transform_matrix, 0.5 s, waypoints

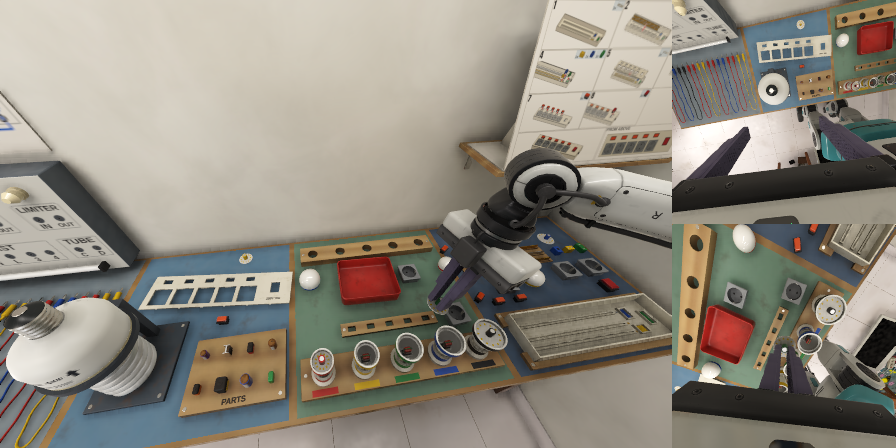R 353 -228 147, -5 18 -98, -95 -32 -1, 11. L 268 350 450, 0 0 -100, 0 -100 0, 128. Base. Head -6 43. Camera 152 -8 549, 73 -7 -68, -10 -99 0
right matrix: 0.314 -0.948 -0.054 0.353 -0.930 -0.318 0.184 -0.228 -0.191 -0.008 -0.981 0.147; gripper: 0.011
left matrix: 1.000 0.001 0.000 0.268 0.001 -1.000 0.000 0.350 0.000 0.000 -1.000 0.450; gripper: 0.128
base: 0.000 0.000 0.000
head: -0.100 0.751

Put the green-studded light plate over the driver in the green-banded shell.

right matrix: 0.513 -0.844 -0.158 0.295 -0.807 -0.536 0.247 -0.162 -0.293 0.001 -0.956 0.134; gripper: 0.000
left matrix: 1.000 0.001 0.001 0.268 0.001 -1.000 0.000 0.350 0.001 0.000 -1.000 0.450
